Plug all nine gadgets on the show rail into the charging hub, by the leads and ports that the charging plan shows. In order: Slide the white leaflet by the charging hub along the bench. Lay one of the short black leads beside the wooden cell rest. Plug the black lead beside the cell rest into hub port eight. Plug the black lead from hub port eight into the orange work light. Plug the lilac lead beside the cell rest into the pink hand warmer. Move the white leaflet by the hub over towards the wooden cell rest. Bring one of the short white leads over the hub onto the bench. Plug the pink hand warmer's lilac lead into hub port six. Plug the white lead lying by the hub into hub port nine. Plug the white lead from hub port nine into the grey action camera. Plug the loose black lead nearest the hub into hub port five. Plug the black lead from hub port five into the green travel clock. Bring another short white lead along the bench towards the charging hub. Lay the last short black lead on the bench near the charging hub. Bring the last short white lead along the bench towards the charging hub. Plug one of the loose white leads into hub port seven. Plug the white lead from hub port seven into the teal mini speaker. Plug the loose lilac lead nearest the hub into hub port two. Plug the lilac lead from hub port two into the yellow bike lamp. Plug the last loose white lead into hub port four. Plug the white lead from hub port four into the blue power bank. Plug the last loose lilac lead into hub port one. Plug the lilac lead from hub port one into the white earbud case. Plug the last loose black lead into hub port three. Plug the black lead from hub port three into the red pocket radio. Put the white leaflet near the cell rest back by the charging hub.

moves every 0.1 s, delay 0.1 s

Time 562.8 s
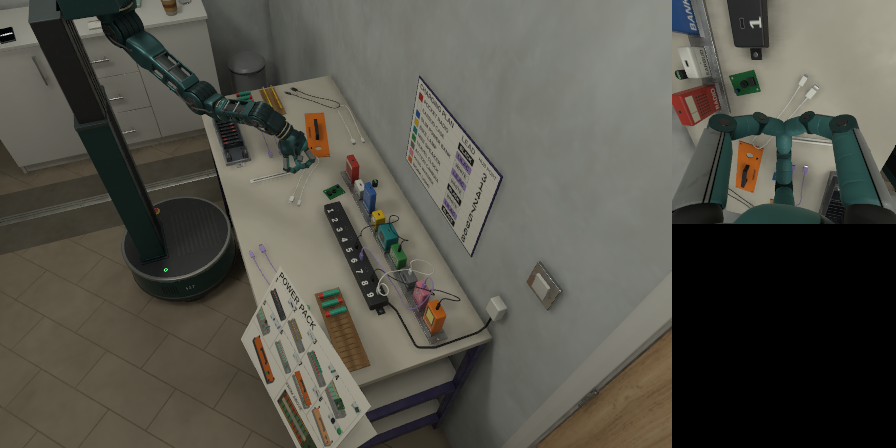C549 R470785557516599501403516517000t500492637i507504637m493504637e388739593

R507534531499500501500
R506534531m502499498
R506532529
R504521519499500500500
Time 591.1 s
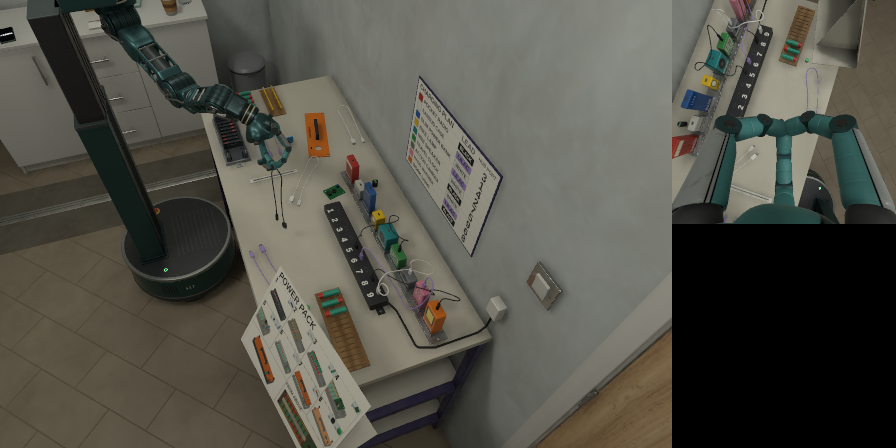C549 R458737507534583456406528479000t500496637i507504637m493504637e380719574

hold
hold
hold
hold
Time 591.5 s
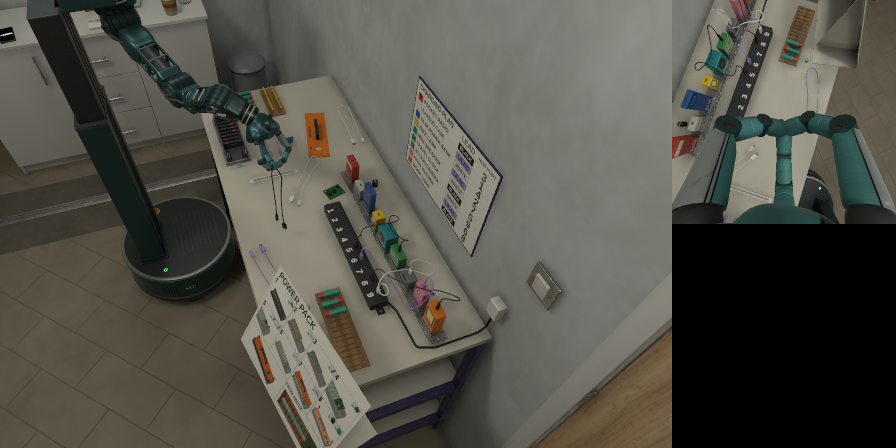C549 R458737507534583456406528479000t500496637i507504637m493504637e380719574

hold
hold
R504507500
R508514500
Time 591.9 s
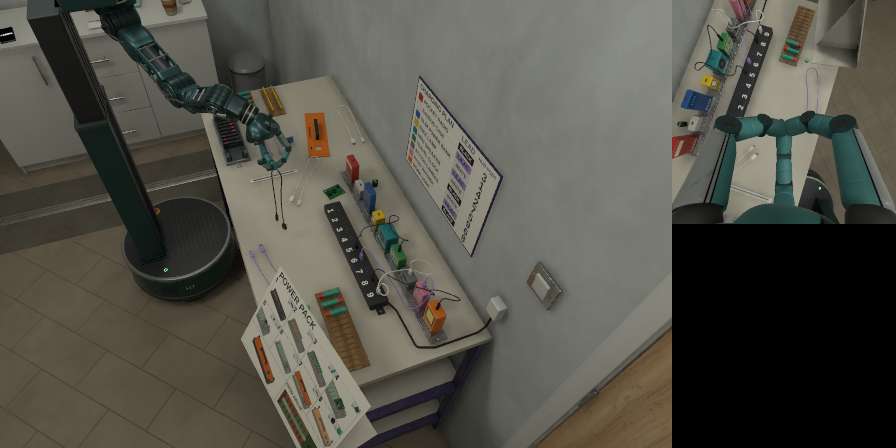C549 R458737507534583456406528479000t500496637i507504637m493504637e380719574

R510519501
R510519501
R507518501
R503515501
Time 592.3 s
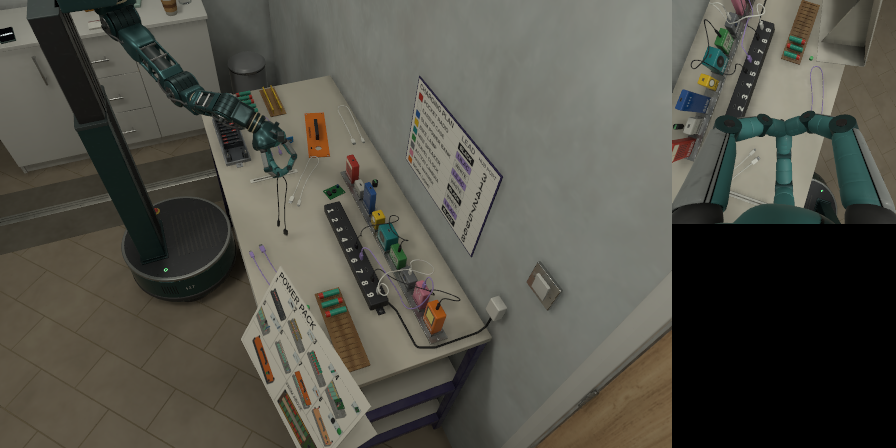C549 R462745507534583456406528479000t500496637i507504637m493504637e381719575

R499513503
R495513505
R491514507
R487515509
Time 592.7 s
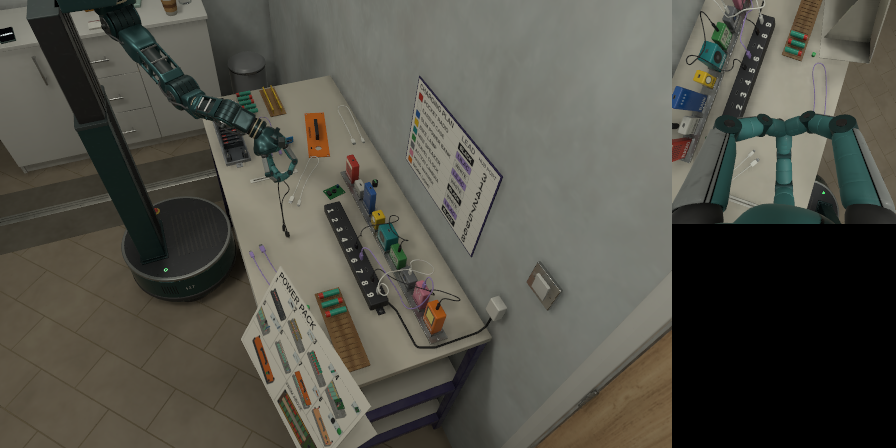C549 R461751509534583456406528479000t500496637i507504637m493504637e381723576

R485515510503499501500
R485515510505498503500
R486514511507498504500
R488514514507498503500
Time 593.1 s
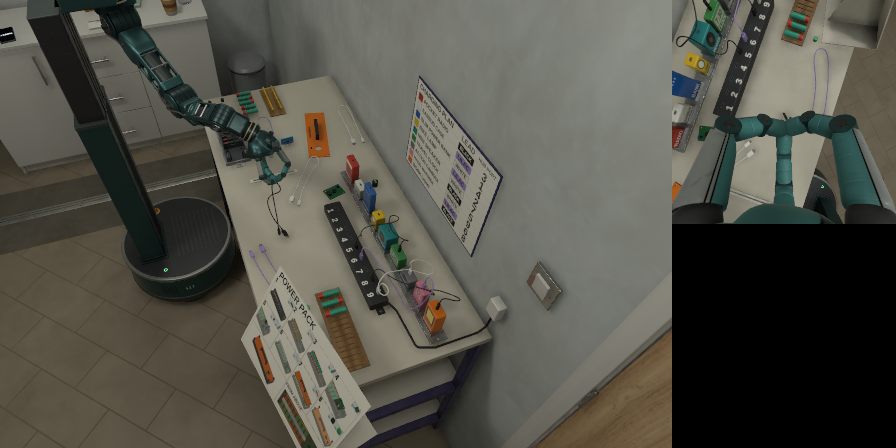C549 R456757513533586460406527479000t500496637i507504637m493504637e377732578

R490516519507498503500
R491520523507497504500
R491524528507497504500
R490527530507497503500
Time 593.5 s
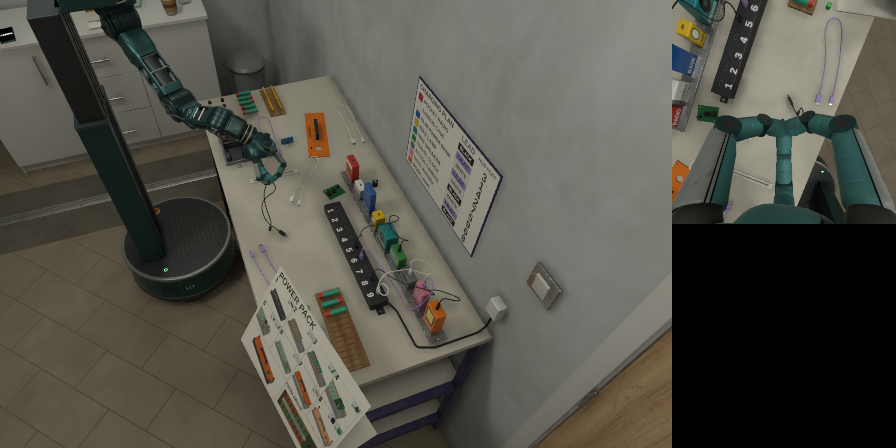C549 R451765522530591470406524478000t500496637i507504637m493504637e375738580

R489531532507498503500
R488532533506498503500
R488535534506497504500
R489535533507497504500
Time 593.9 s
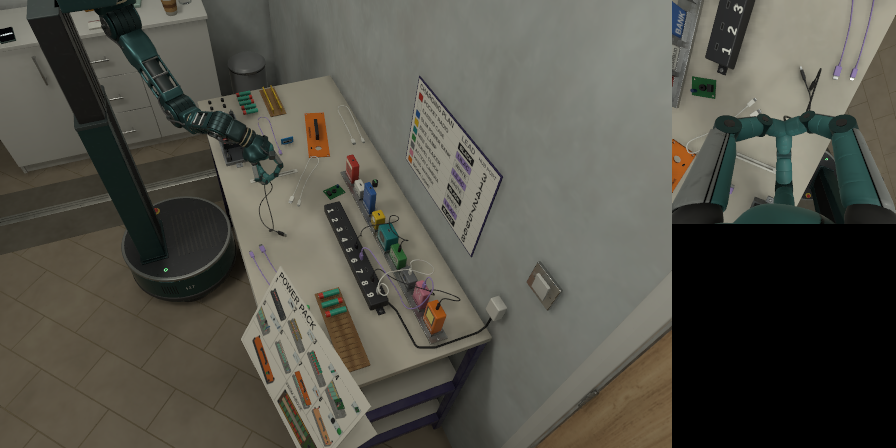C549 R446778535527594479405522477000t500496637i507504637m493504637e371748587

R489536533507497503500
R488538533507497503500
R488538533507497503500
R490537531507498503500
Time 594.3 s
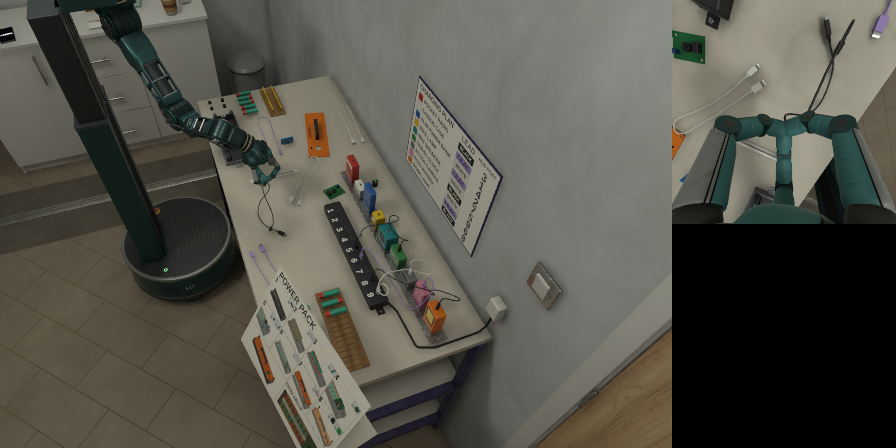C549 R442793550523597490405520475000t500496637i507504637m493504637e366758594

R490536529506498503500
R491535527506497504500
R494531525507497503500
R497527523507498503500
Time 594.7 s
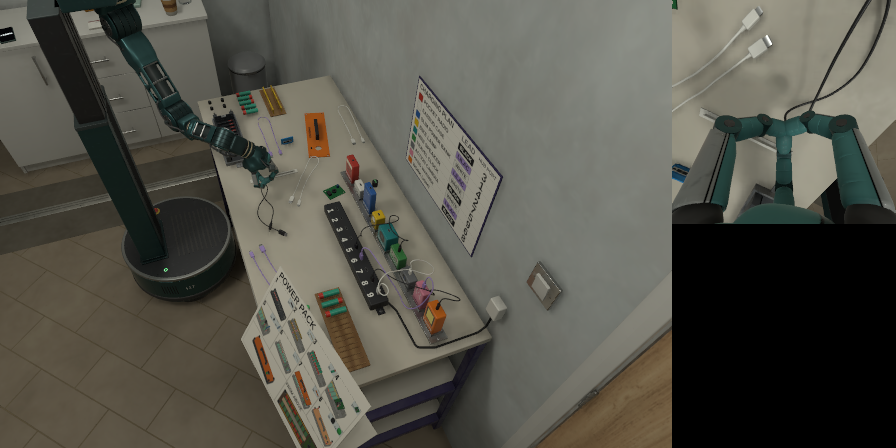C549 R438808562519598499405518473000t500496637i507504637m493504637e362764600

R498521517504499502500
R498515511
R498508505
R499503501
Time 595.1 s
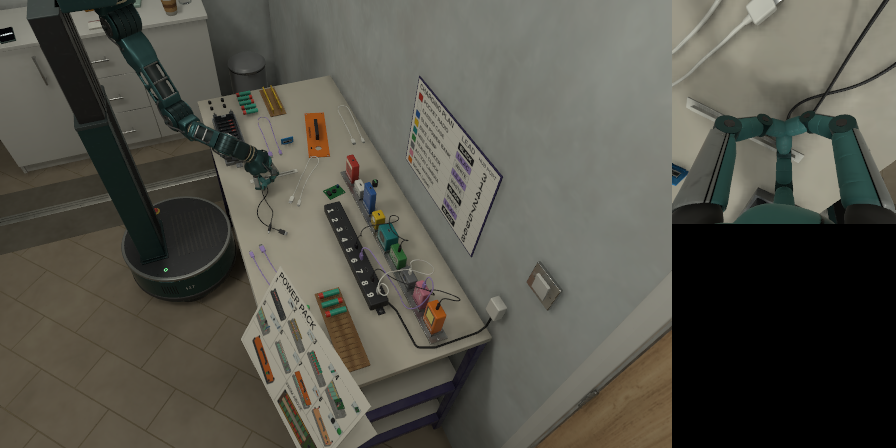C549 R437816568517598505405517473000t500496637i507504637m493504637e360766603

hold
hold
hold
hold
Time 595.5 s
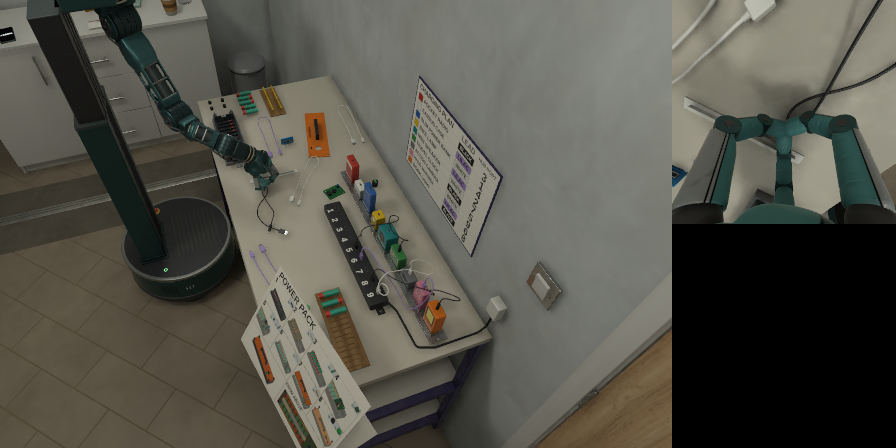C549 R437817568517598505405517473000t500496637i507504637m493504637e360766604

Rt500513487i481489481m519489482
Rt500501494i492496491m507496491
Rt500489499i505503498m495503498
Rt500487501i508505500m492505500
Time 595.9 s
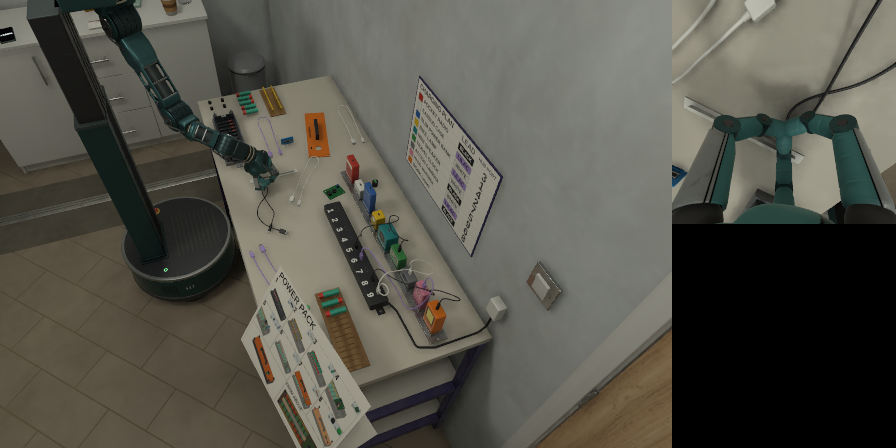C549 R437816568517598505405517473000t500494636i507504636m492504636e360766604

Rt500490501i509505501m491505501
Ri506503502m495503502
hold
hold
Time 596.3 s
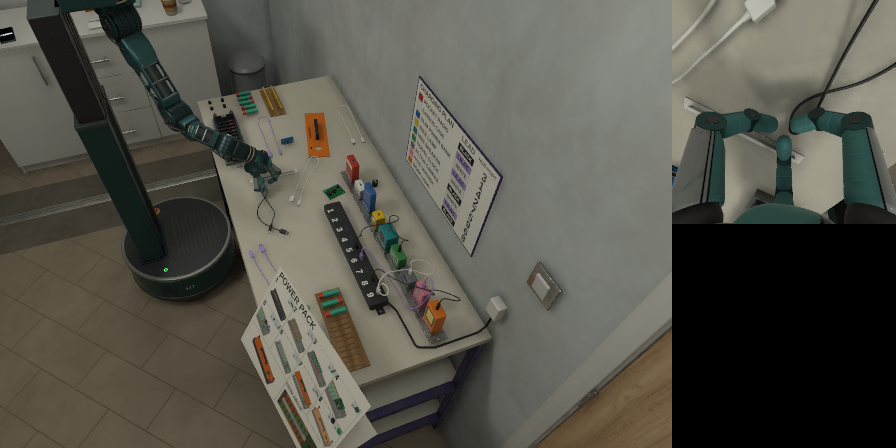C549 R437816568517598505405517473018t500483636i515509636m485509636e360766604

Ri499500500
hold
R500499500
R500497500
R499494500
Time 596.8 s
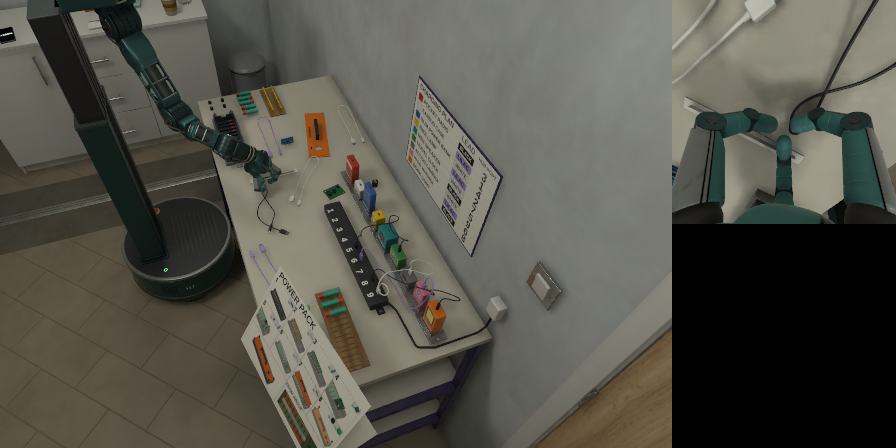C549 R437816568517598505405517473018t500483636i515509636m485509637e360766604

R498490500
R496482499
R496475499
R496476499
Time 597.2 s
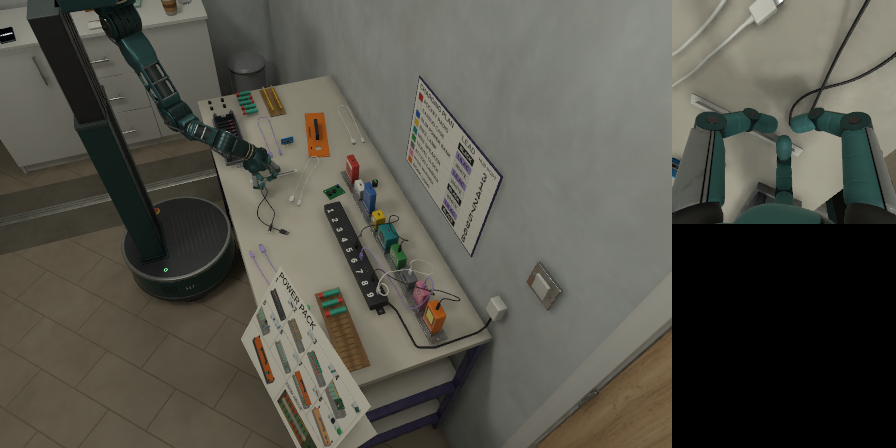C549 R436812568517598504405517473018t500483636i515509636m485509637e360767604

R497482499
R498490499
hold
hold
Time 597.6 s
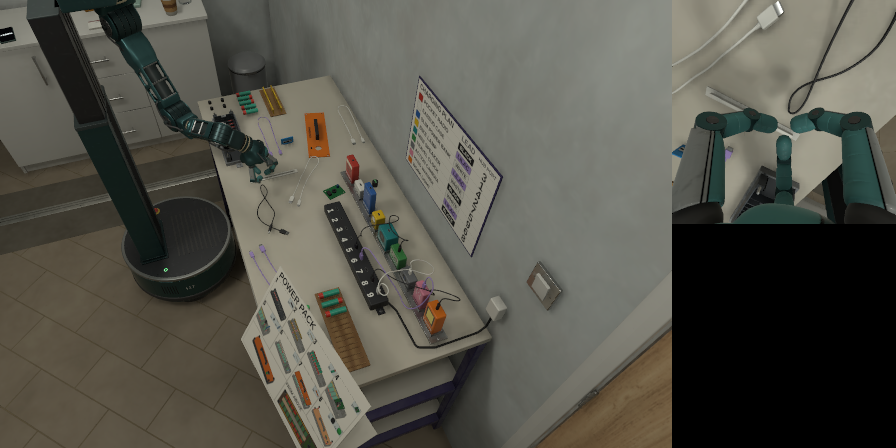C549 R434804568517598504405518473018t500483636i515509636m485509637e360766603

hold
R507497508501499500500i499499499m501499499
R516493517501498500500t500503499i496498498m504498498
R525488527501497499500t500501499i498499499m502499499
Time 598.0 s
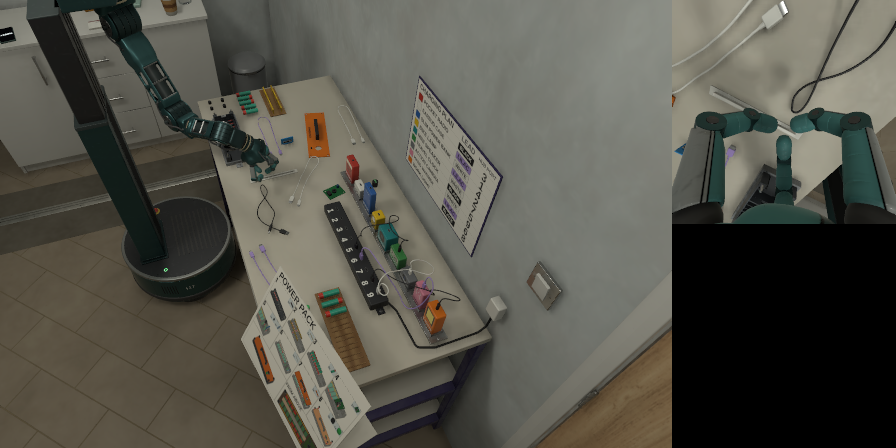C549 R436803570517598506406518472017t500483636i514508636m485509636e360766603

R531485534502496499500t500500501i500500501m500500501
R534482538502496499500t500499501
R533482539502496499500
R531482539502496498500
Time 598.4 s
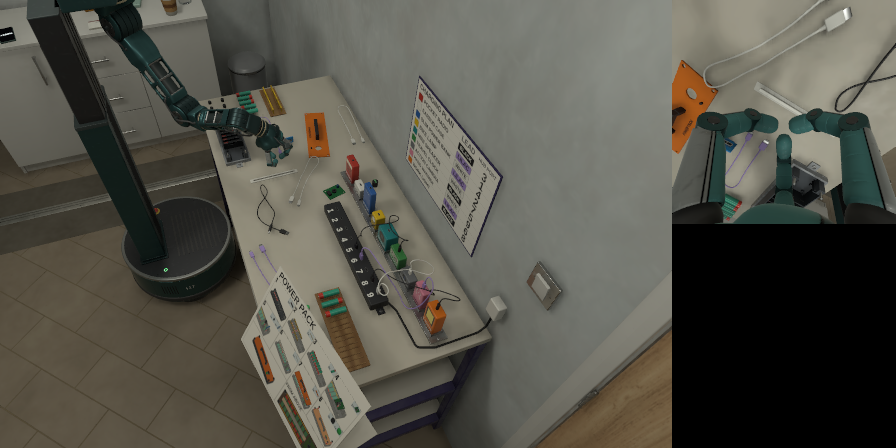C549 R449797584517598508407519468015t500484637i513508636m486508636e368763606

R531481539502497498500
R530480540502497498500
R529480541502497498500
R528480541502497498500
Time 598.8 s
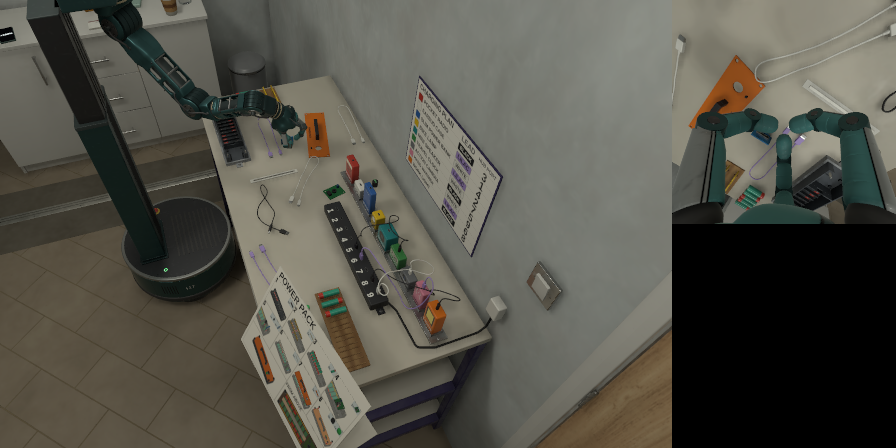C549 R462789600519597512410522463016t500484637i514508637m486508637e376759611

R528480541501497498500
R526480542501497498500
R525479543502498497500
R525478543502498497500
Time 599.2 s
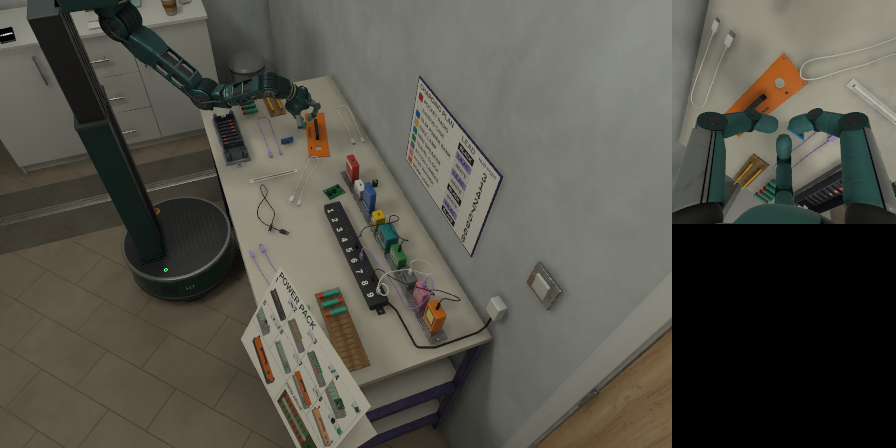C549 R473781618521597514412525460016t500484637i514508637m486508637e385753617

R524478543501498497500
R523478543501498497500
R521478544501498496500
R520477543501498496500
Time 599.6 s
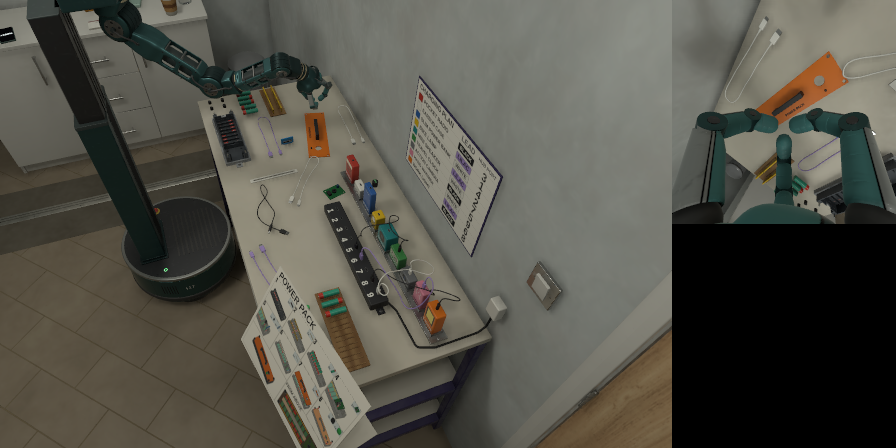C549 R484771636524596517414529458016t500484637i514508637m486508637e392746625

R519477544501498496500
R519476544501498496500
R517476545501498496500
R516475545501499496500
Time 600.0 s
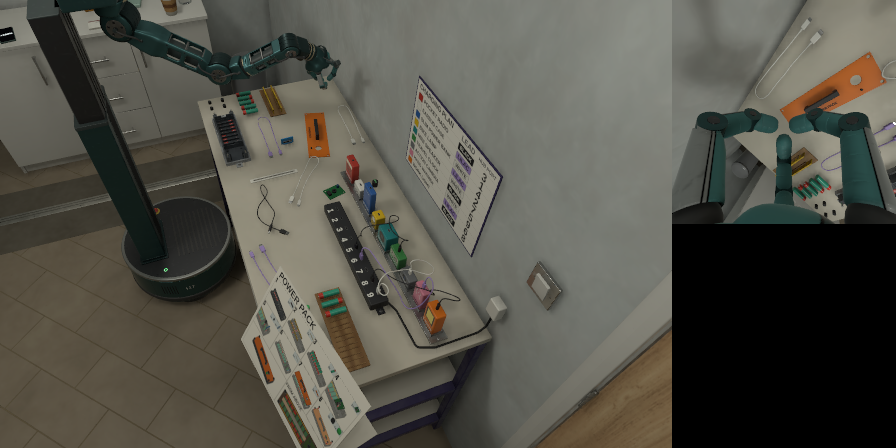C549 R492762654529594519417534456016t500484637i514508637m486508637e398738634

R515475546502499495500
R514474546502499495500
R512475544501499495500
R509477540501499495500
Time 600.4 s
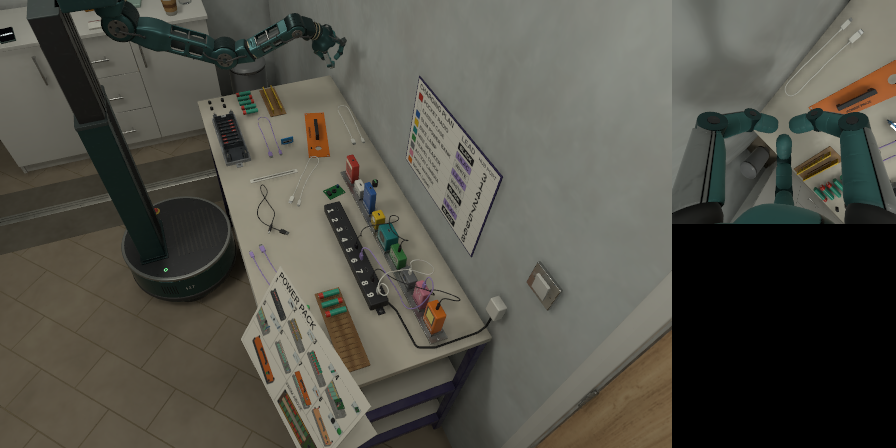C549 R498751673534592521420540456016t500484637i514508637m486508637e402729644

R507480534501499496500
R505484526501499497500
R503489518501500497500
R501495509
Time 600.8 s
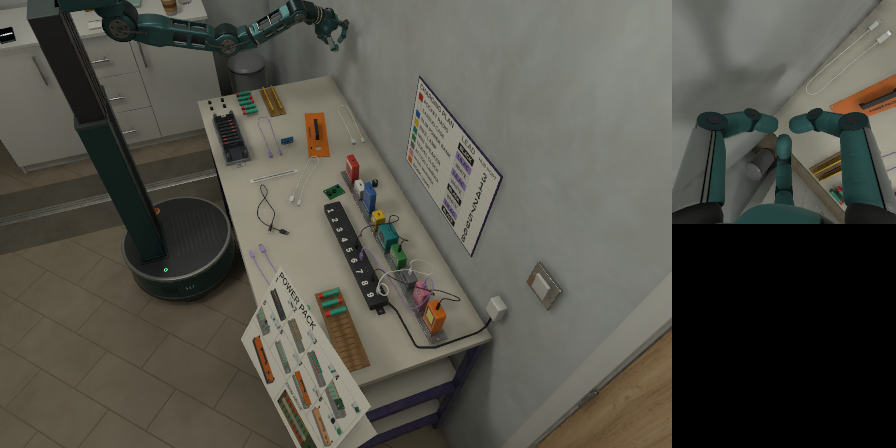C549 R501744687538590523423544455016t500484637i514508637m486508637e404721652

R501498502500500499500
hold
hold
R500500500
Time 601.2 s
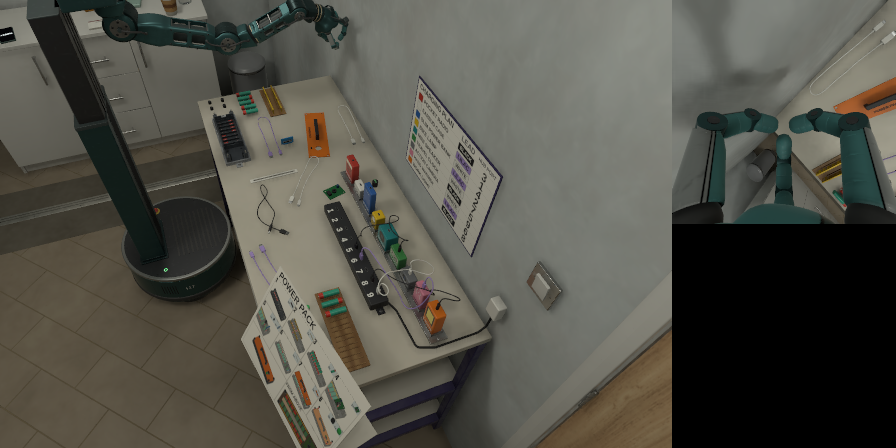C549 R502743688540589523423546455016t500484637i514508637m486508637e404720653

R500502500
R500506500e500506500
R500512500e500511500
R500516500e500516500
R500520500e500519500
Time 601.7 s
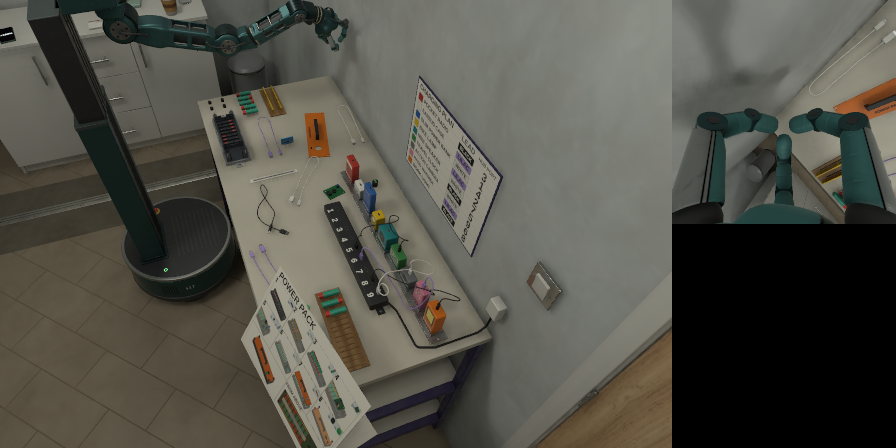C549 R501745688540589523423546455016t500484637i514508637m486508637e404722653

R500524500e499522500
R500523500e500521500
R500521500e500520500
R500520500e500520500
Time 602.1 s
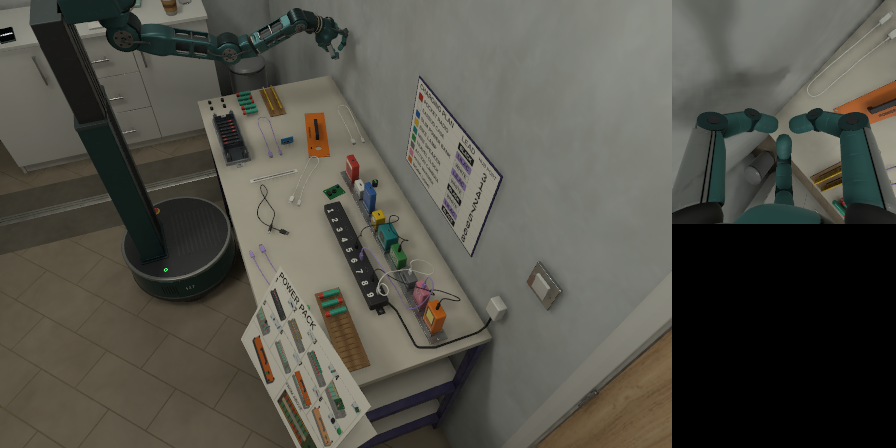C549 R502754688539589523423546455016t500484637i514508637m486508637e404731653

R500520500e500520500
R500519500e500520500
R500520500e500521500
R500521500e500522500
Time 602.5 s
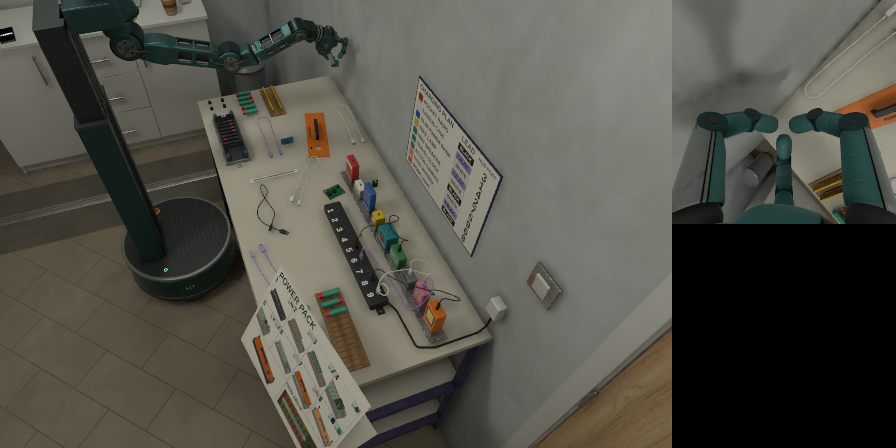C549 R502763688540589523423546455016t500484637i514508637m486508637e404739653

R499523500e500522500
R499520500e500519500
R500517500e500516500
R500515500e501516500
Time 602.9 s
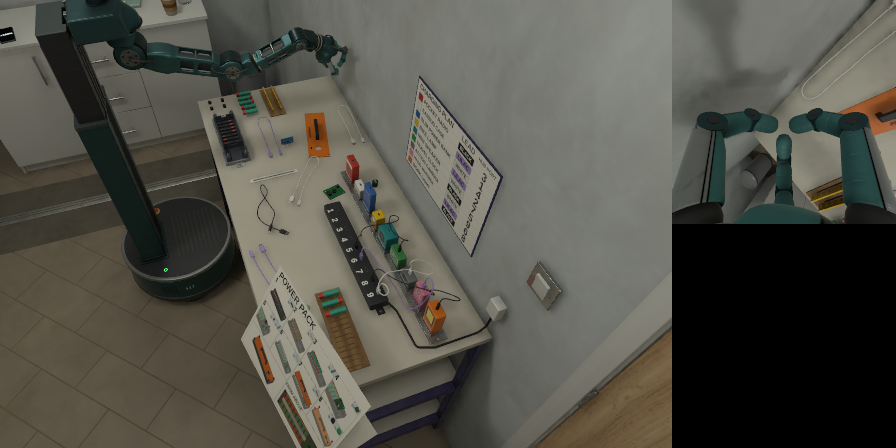C549 R501772688539589523423545455016t500484637i514508637m486508637e403748653

R500517500e501518500
R500519500e501519500
R500519500e500519500
R500517500e500518500
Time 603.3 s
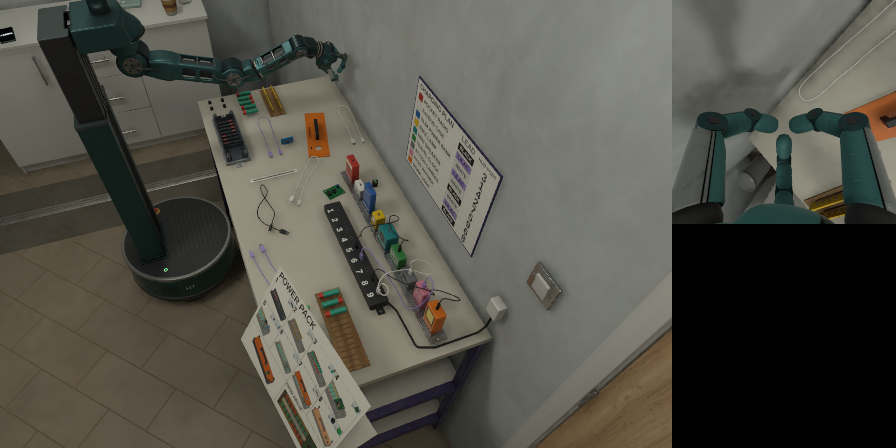C549 R501779688539589523423546455016t500484637i514508637m486508637e404755653

R500518500e501518500
R500520500e500519500
R500518500e500518500
R500517500e500518500
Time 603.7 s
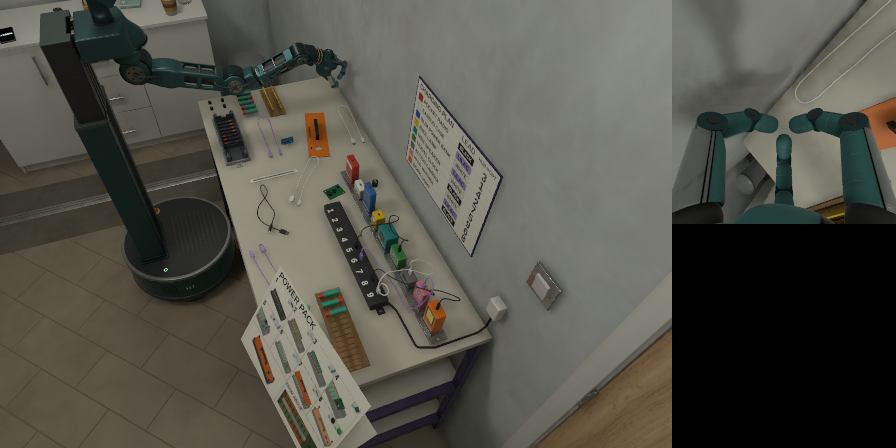C549 R502787688540589523423546455016t500484637i514508637m486508637e404763653

R500518500e500519500
R500520500e500520500
R500521500e500520500
R500519500e500519500
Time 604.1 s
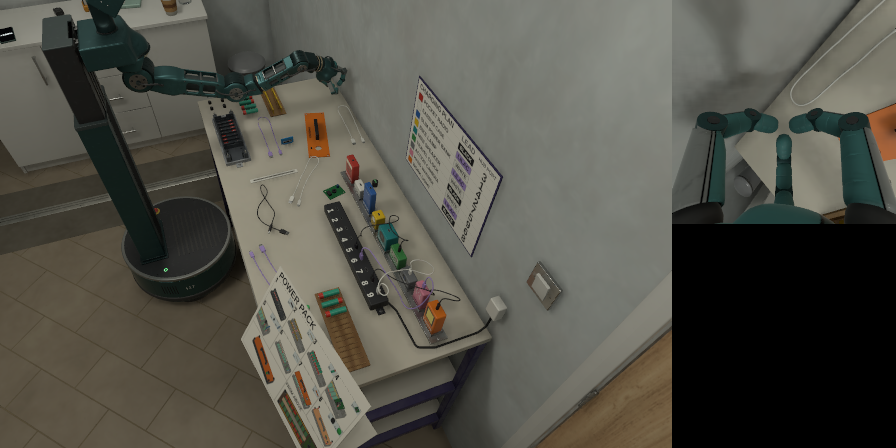C549 R502795688540589523423546455016t500484637i514508637m486508637e404771653

R500518500e500519500
R500520500e500520500
R500520500e500520500
R500517500e501519500
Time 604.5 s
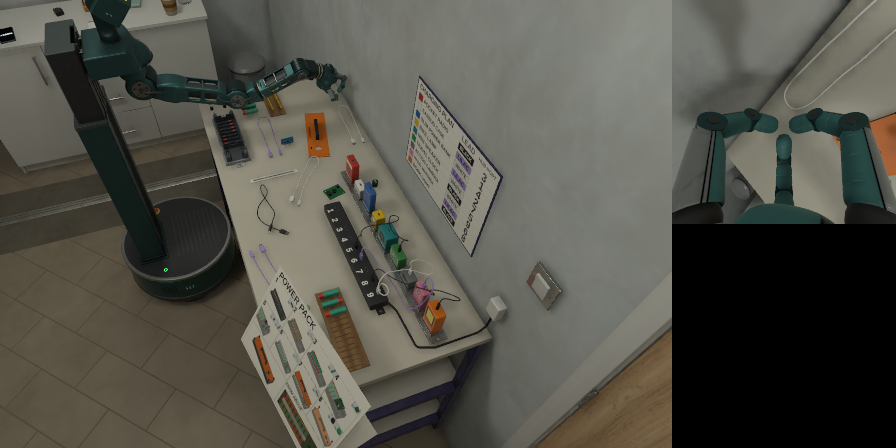C549 R502803688540589523423546455016t500484637i514508637m486508637e404779653

R500512500e501516500
R500508500e501510500
hold
hold
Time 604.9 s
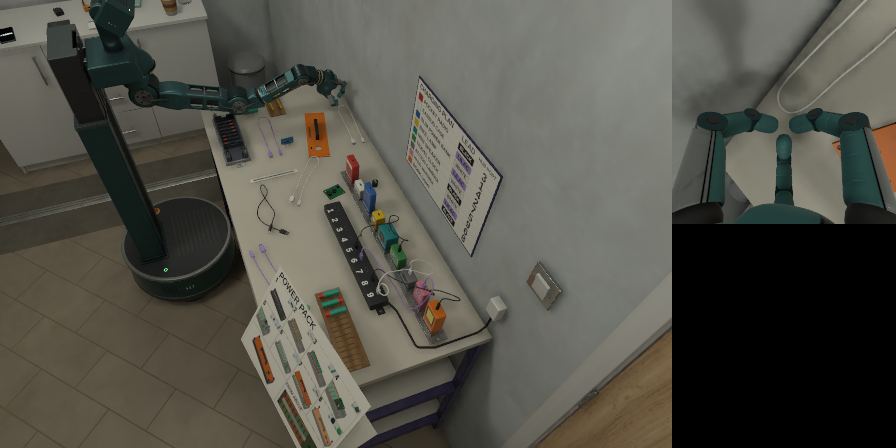C549 R502809688539589523423546455016t500484637i514508637m486508637e404786653

R499500500
hold
hold
R508510506501498498500
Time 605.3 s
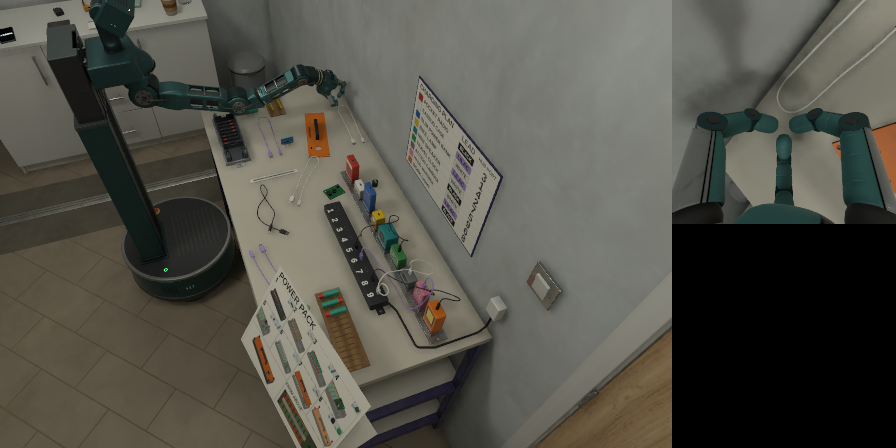C549 R501809688540589523423546455016t500484637i514508637m486508637e404786653

R515520511502496497500
R513522509
R506518504
R502513501
